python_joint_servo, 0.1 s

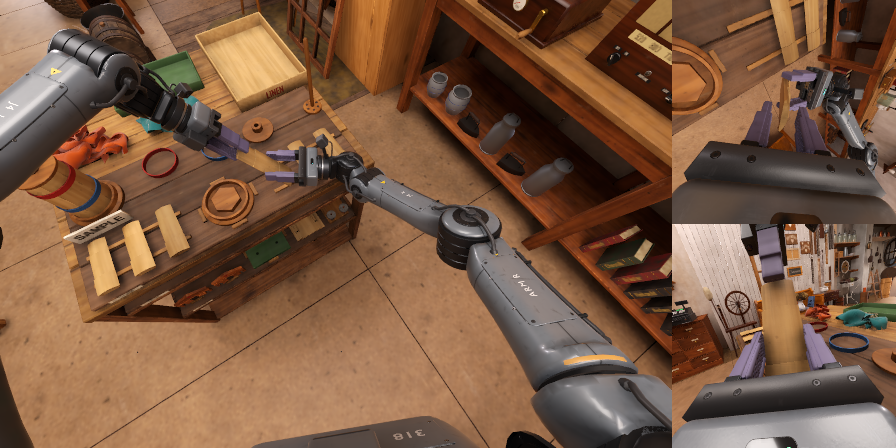R joints 59 8 -96 40 23 54 -103, 625 109 1014, 10 99 10, 100 -10 0, 53. L joints 99 30 -111 59 -60 48 -56, 631 171 1085, -7 -60 -80, -7 -80 60, 34. Torso joints 486. Base. Camera 215 -8 1593, 36 -5 -93, -14 -99 0
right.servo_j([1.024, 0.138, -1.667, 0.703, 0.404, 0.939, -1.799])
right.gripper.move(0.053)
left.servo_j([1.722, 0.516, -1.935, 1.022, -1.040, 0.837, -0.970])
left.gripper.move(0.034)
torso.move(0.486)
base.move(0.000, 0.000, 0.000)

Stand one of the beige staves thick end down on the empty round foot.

right.servo_j([1.024, 0.137, -1.666, 0.701, 0.404, 0.940, -1.799])
right.gripper.move(0.042)
left.servo_j([1.704, 0.523, -1.914, 1.043, -1.028, 0.806, -0.949])
left.gripper.move(0.000)
